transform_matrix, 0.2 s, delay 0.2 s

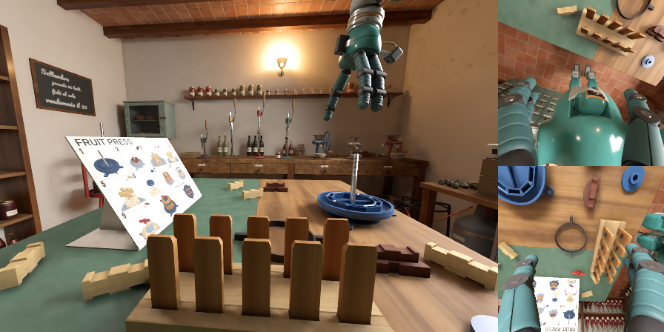R 529 -308 320, 2 16 -99, -98 19 1, 126, tips 0 -75 146, 12 74 147, -12 74 147. L 302 47 453, 0 0 -100, 0 -100 0, 126, tips 0 75 145, 12 -74 147, -12 -74 147. Base. Head -14 8. Camera 198 -22 258, 96 -24 -14, -24 -97 0
right matrix: -0.184 -0.983 0.023 0.529 -0.969 0.185 0.164 -0.308 -0.165 0.008 -0.986 0.320; gripper: 0.126; thumb: 0.000 -0.075 0.146; index: 0.012 0.074 0.147; middle: -0.012 0.074 0.147
left matrix: 1.000 0.002 0.001 0.302 0.002 -1.000 -0.003 0.047 0.001 0.003 -1.000 0.453; gripper: 0.126; thumb: 0.000 0.075 0.145; index: 0.012 -0.074 0.147; middle: -0.012 -0.074 0.147
base: 0.000 0.000 0.000
head: -0.240 0.142

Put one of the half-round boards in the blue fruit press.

right matrix: -0.187 -0.982 -0.002 0.532 -0.969 0.184 0.164 -0.306 -0.161 0.033 -0.986 0.270
left matrix: 1.000 0.001 -0.023 0.308 0.001 -1.000 0.001 0.047 -0.023 -0.001 -1.000 0.407
